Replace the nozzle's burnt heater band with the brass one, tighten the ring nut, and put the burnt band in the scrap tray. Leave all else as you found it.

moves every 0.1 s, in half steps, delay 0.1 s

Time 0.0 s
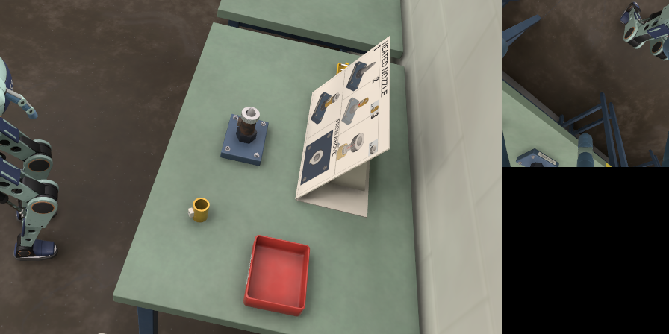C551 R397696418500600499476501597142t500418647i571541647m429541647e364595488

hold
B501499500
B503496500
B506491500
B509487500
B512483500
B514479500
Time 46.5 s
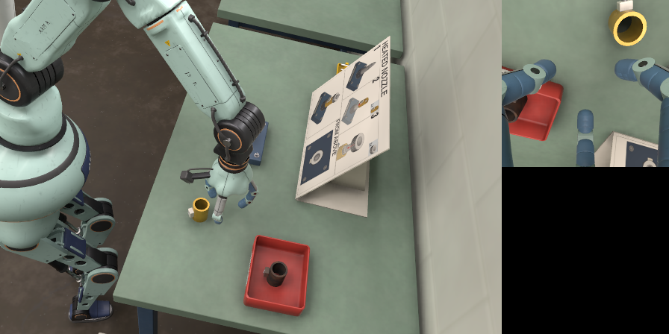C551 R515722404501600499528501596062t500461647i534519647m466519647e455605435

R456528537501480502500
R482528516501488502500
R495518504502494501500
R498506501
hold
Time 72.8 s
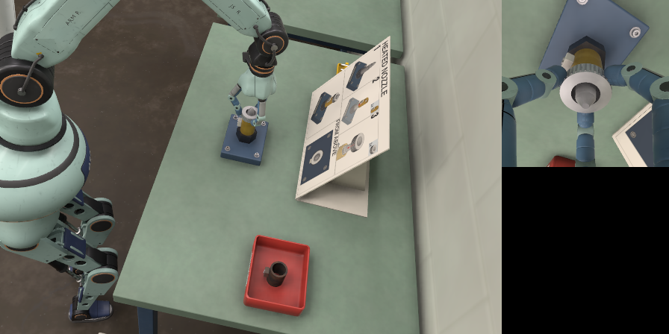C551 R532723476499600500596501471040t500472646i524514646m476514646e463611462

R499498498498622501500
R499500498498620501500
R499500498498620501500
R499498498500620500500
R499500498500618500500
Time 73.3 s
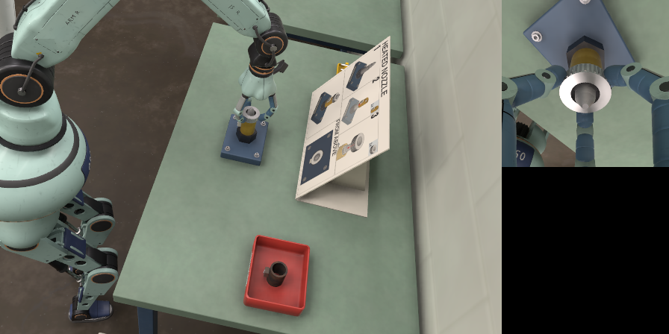C551 R532723476500600501515501401040t500472646i524513646m475514646e463611462

R498500499498618501500t500517493
R498498501498612501500
R498500501498602501500
R498500501500582500500i481491491m519486490
R498498501500562500500t500513495i486493494m514490493
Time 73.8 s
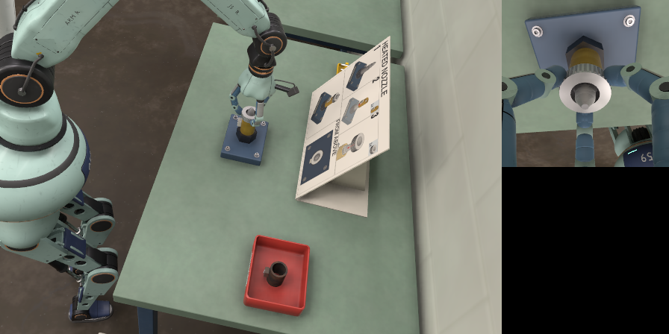C551 R532723476501600500422501437040t500472646i524514646m475513646e463610462

R500498500500532500500t500504498i495498498m505496498
Rt500499500i501501500m499501500
R500500500500496500500t500497500i503502500m497501500
R500500500500492500500t500496500i503502500m497502500
R500500500500476500500
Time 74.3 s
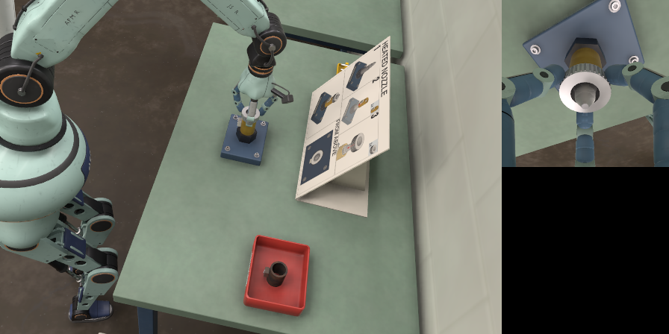C551 R532723476501600501408501460044t500469646i526515646m473514646e463610462

R500500500500456500500i502501500m498501500
R500500500500430500500i502501500m499501500
R500500500500408500500t500499500m499501500
R500500500500394500500
R500500500500388500500
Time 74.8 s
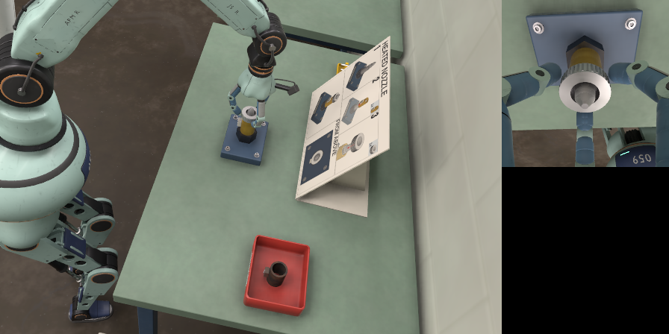C551 R532723476501600500440501420051t500466646i529516646m471516646e463610462

R500500500500384500500
R500500500502382501500
R500500500502382501500i501501500
R500500500500380500500
R500500500500382500500
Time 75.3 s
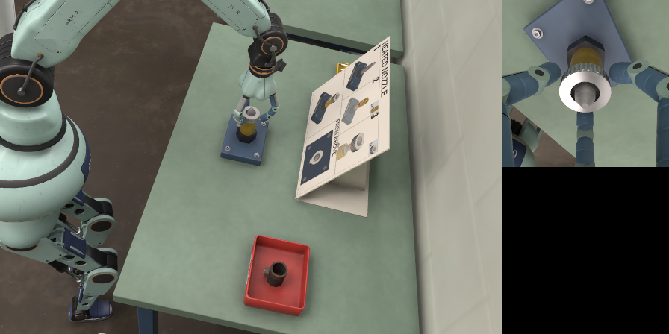C551 R532723476500600501543501410052t500466646i529517646m471517646e463611462

R500500500502382499500
R500500500502382499500
R500500500500380500500
R500500500500382500500
R500500500501382502500
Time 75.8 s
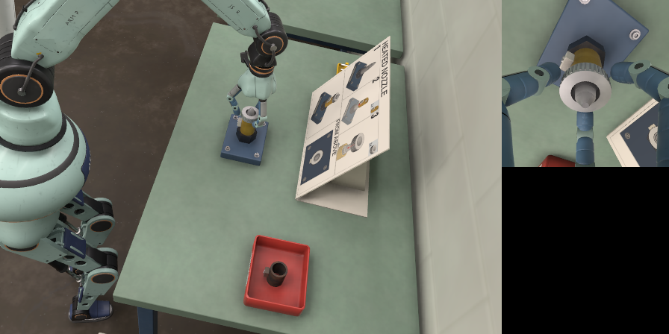C551 R532723476500600500600500498053t500466646i530517646m471517646e463611462

R500500500500382500500
R500500500500380500500
R500500500500384500500
R500500500500384500500
R500500500502382499500
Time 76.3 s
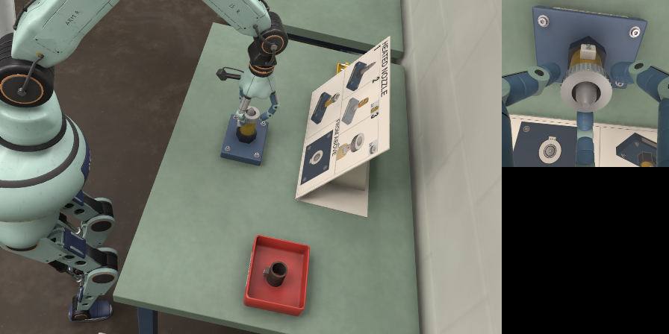C551 R532723476500600499546501589053t500466646i530517646m471517646e463611462

R498500501502384501500
R498500501500388500500
R500500500500398500500t500504500i497498500m504498500
R500500500500418500500
R500500500500440500500t500504500
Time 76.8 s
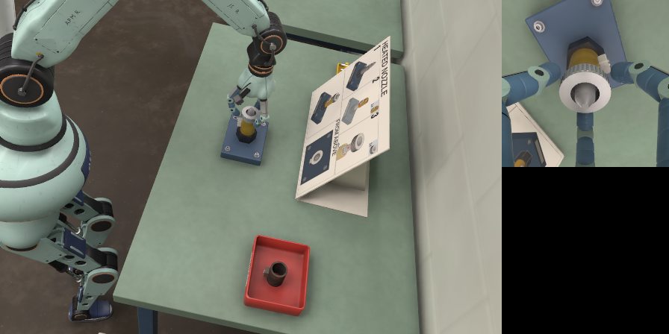C551 R532723476500600499446501584052t500466646i530517646m471516646e463611462

R500500500500468500500t500504500i497498500m503498500
hold
R500500500t500499500i497498500m500501500
Rt500504499i495497499m506497498
R500500500500504500500t500514495i484491493m518490492
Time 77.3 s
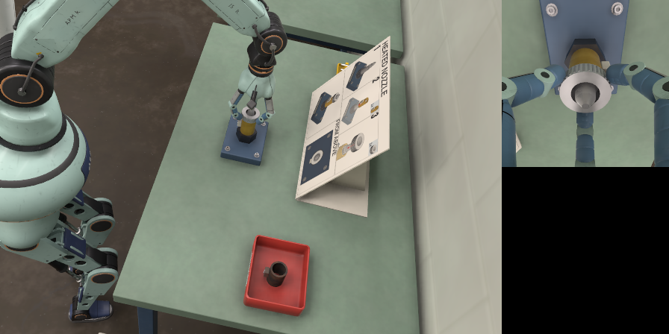C551 R532723476500600499424501565044t500470646i526515646m474515647e463611462

R500500500500520500500t500523490i474485486m528484485
R500500500500544500500t500523489i472484484m529484483
R500500500500570500500t500521491i474485486m526484486
R500498500500592500500t500520492i475486487m524485487
R500498500498606501500t500519492i476486487
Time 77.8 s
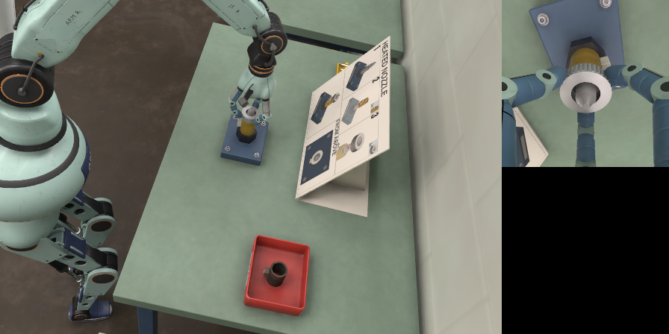C551 R532723476500600500448501586039t500473646i525514645m477514646e463611462

R500500500498616501500m523485487
R500500500500618500500t500518492i477487488m523486488
R500498500500620500500
R500498500498620501500
R500500500498618501500
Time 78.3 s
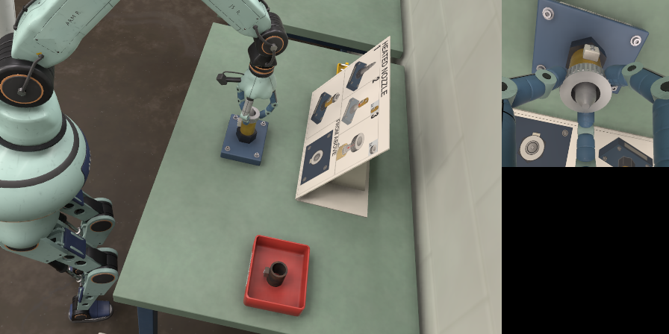C551 R532723476499600500550500586039t500473646i525514645m477514646e463611462

R500500500500618500500
R500498500500620500500
R500498500498618501500
R500500500498620501500
R500500500498618501500
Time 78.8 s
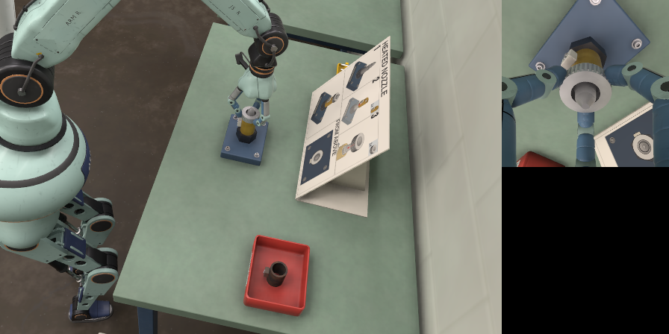C551 R532723476499600500600501493039t500472646i525514645m477514646e464611462

R500498500500618500500
R500498500500620500500
R500500500498620501500
R500500500498618501500
R500498500500618500500
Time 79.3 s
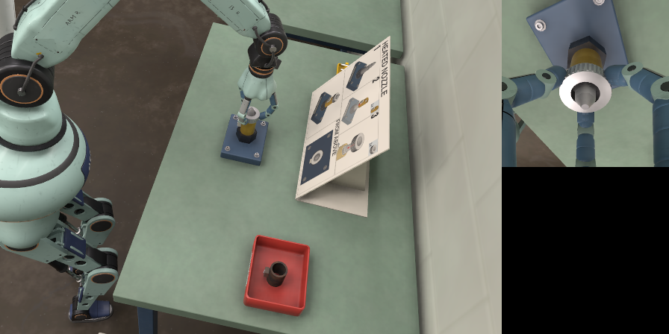C551 R532723476500600501537501407039t500472646i525514645m477514646e463611462

R500498500500618500500i476488488m522485488
R500500500498618501500
R500498500498612501500
R500498500500600500500
R500500500500582500500
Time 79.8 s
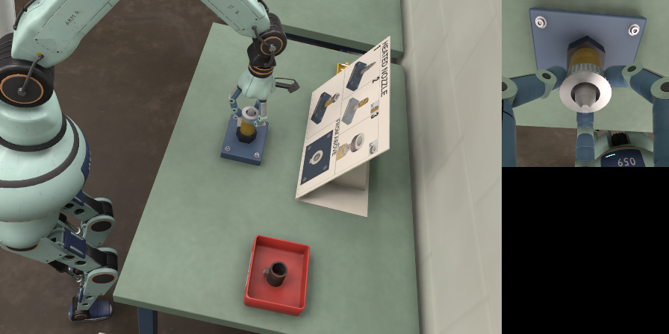C551 R532724476500600500434501425039t500472646i524514645m476514646e463611462

R500498500500560500500t500514495i482490492m518489492
R500500500500532500500t500505499i494496498m506496498
R500500500500506500500t500499500i501500500m499500500
R500502500500496500500t500497500i503502500m497501500
R500504500500492500500t500497500i503502500m497502500
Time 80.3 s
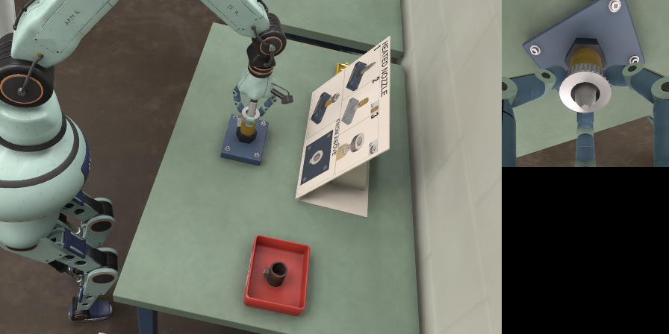C551 R532723476501600501408501461042t500471646i525515646m475514646e463610462

R500502500500478500500
R500500500500458500500m498501500
R500500500500434500500t500498500m498501500
R500500500500416500500t500498500i501501500m498501500
R500500500500402500500t500498500i502501501
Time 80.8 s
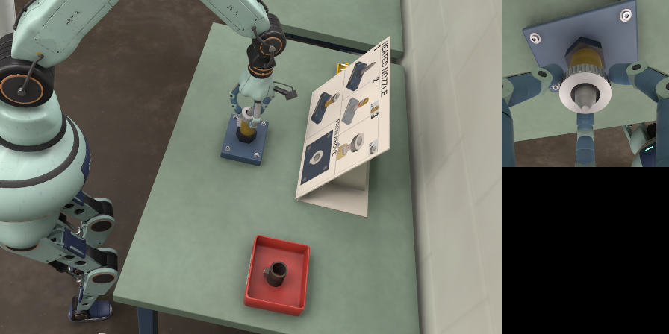C551 R532724476501600501424501434049t500468646i528517646m472516646e463611462

R500500500500392500500
R500500500500390500500t500499500
R500500500502388501500
R500500500502388501500
R499500498500390500500
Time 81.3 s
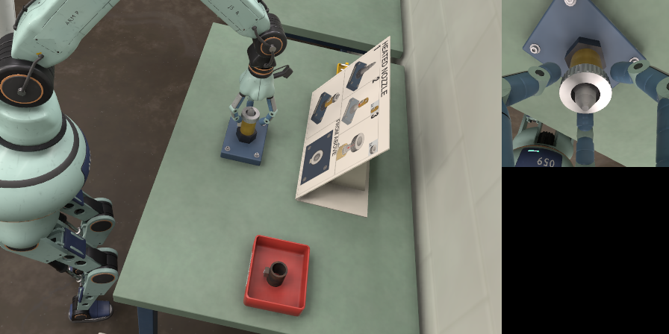C551 R532724476500600501514501401052t500466646i530517647m470517646e463611462

R499500498500390500500
R500500500500390500500
R500502500502390499500
R500500500502388499500
R500500500500390500500
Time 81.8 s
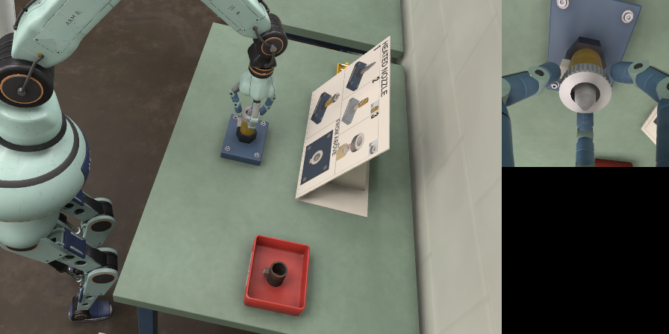C551 R532724476500600500592500462053t500466646i530517647m470517646e464611462

R500500500500390500500
R500500500501388502500
R500500500500390500500
R501500502500390500500
R501500502500388500500
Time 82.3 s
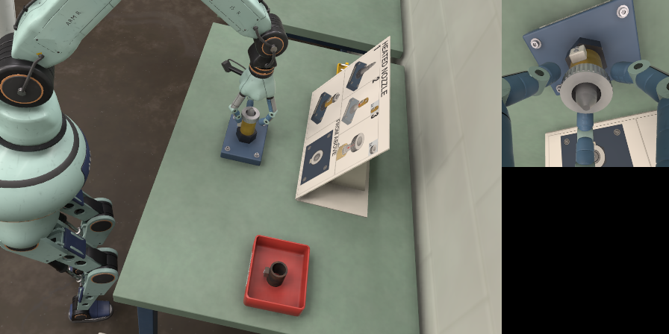C551 R532724476500600500580501560053t500466646i530517647m470517646e464611462

R500500500500392500500
R500500500500390500500
R498500501501390502500
R498500501502388501500
R500500500502388499500
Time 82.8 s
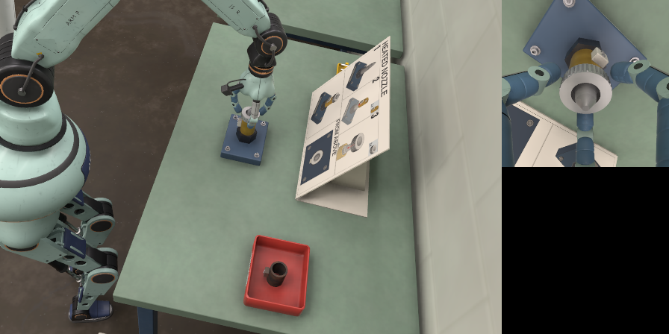C551 R532724476500600499489501599053t500466646i530517647m470517646e464611462

R500500500500390500500
R500500500500396500500
R500500500502406499500t500504500i496497500m504498500
R500500500502424499500
R500500500500444500500t500504500i496497500
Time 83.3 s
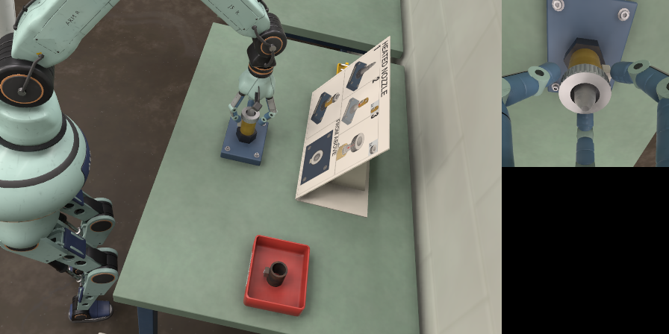C551 R532724476500600500411500546051t500466646i529517647m471517646e463611462

R500500500500470500500t500504500i496498500m504498500
R500500500500490500500t500504500i496498500m504498500
Rt500499500i499500500
Rt500505499i493496498m506497498
R500500500500504500500t500514494i482489491m518490491
